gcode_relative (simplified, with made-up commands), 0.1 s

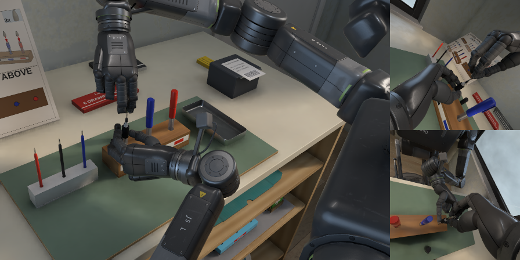R 526 -46 963, 0 -1 -100, -70 72 -1, 2, tips 14 37 125, 25 54 126, 6 54 125, -10 42 57, -22 42 52. L 520 -41 891, 85 -49 -21, -50 -87 0, 12, tips 15 -32 125, 23 -59 125, 6 -58 125, -10 -43 56, -22 -42 51. Base. Camera 136 432 1376, 35 -72 -60, -85 -51 12

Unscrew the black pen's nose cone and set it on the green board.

T1 G91 G1 X9.3 Y-0.5 Z1.1 A-0.1 B0.0 C-7.8 S0.0
T1 M100 (index) -0.1 1.0 1.0
T1 M100 (middle) -0.3 1.4 0.6
T1 M100 (ring) 0.1 -0.1 1.4
T1 M100 (little) 0.4 -0.6 1.1
T2 G91 G1 X0.0 Y0.0 Z0.0 A0.0 B0.0 C0.0 S15.1
T2 M100 (thumb) 0.0 1.3 0.1
T2 M100 (index) 0.0 -1.1 0.0
T2 M100 (middle) 0.0 -2.3 0.2
